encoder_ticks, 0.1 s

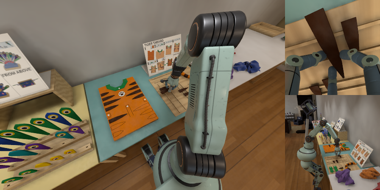R joints 34 30 108 10 34 6, 372 -266 53, 1 0 -100, 67 -75 1, 30, tips 0 -21 146, 21 12 146, -21 12 146. Torso joints 216. Base. Head -28 55. Camera 39 176 692, 50 -27 -82, -47 -88 0
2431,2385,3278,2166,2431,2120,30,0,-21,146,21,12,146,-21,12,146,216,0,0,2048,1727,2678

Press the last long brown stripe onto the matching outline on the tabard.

2406,2348,3305,2157,2445,1977,15,0,-20,146,17,9,145,-19,11,145,216,0,0,2048,1728,2678
